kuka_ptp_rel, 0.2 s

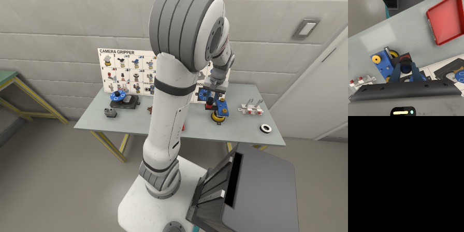R joints 97 13 112 0 55 168, 8 -448 154, 0 0 -100, 99 10 0, 27. Torso joints 407. Base. Head -62 52. Camera -41 83 632, 29 -54 -79, -88 -47 0

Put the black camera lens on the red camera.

PTP_REL {A1 0.02, A2 0.00, A3 0.02, A4 0.05, A5 -0.07, A6 -0.01}
GRIP(42.4)
